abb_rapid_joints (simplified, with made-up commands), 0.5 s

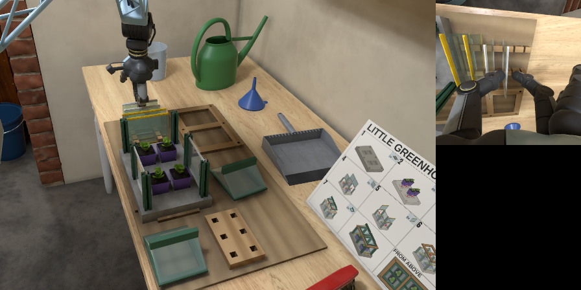R joints -24 51 31 97 -32 35 -22, 551 529 130, 0 12 -99, -3 99 12, 13, tips 0 -19 176, 30 125 157, 0 17 178, -30 124 157. Torso joints 571. Base. Camera 339 -653 787, 33 75 -57, 93 -36 6
MoveAbsJ [-23.6,51.0,30.6,97.4,-32.5,35.4,-22.1], v10, fine, tool0;
g_MoveTo 13.1;
Set_thumb [0.0,-19.0,175.8];
Set_index [30.3,124.5,157.1];
Set_middle [0.0,17.4,178.3];
Set_ring [-30.3,124.4,157.3];
Set_torso [570.6];
Set_base [0.0,0.0,0.0];

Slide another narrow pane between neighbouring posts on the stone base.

g_MoveTo 0.0;
Set_thumb [0.0,-12.1,175.9];
Set_middle [0.0,8.5,178.4];
Set_ring [-30.3,124.8,157.1];
Set_base [-0.1,0.0,0.0];
